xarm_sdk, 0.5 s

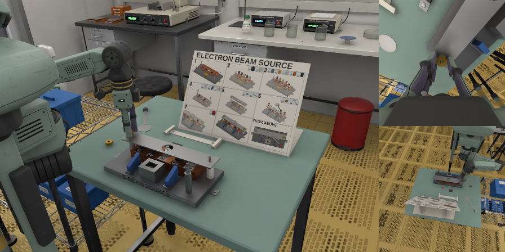R 531 10 99, 0 0 -100, -83 -56 0, 24. Base. Camera -97 -651 595, 72 49 -49, 54 -84 -5
arm.set_servo_cartesian([531.1, 10.0, 99.3, 179.8, 0.0, -55.9])
arm.set_gripper_position(171)
base.move(0.0, 0.0, 0.0)

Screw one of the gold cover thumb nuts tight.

arm.set_servo_cartesian([531.1, 10.0, 100.3, 179.8, 0.0, -56.1])
arm.set_gripper_position(278)
